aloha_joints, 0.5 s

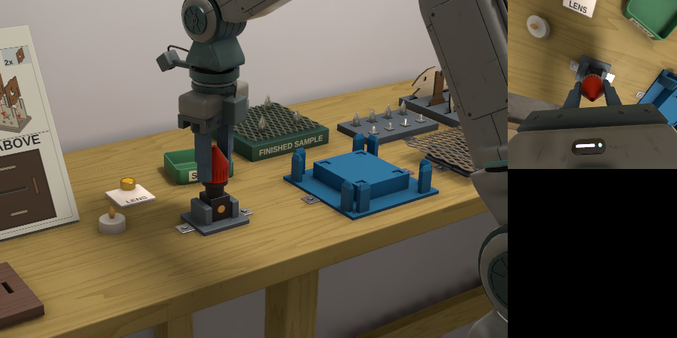R joints -6 24 10 98 -5 58 172, 551 127 88, 0 1 -100, 44 -90 -1, 40. Torso joints 441. Camera -432 680 576, 78 -49 -40, -53 -85 1
[-0.112, 0.423, 0.181, 1.707, -0.080, 1.016, 3.006, 0.36, 0.441]

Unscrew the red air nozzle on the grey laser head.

[0.012, 0.441, 0.346, 1.702, -0.164, 1.030, 2.162, 0.00, 0.441]
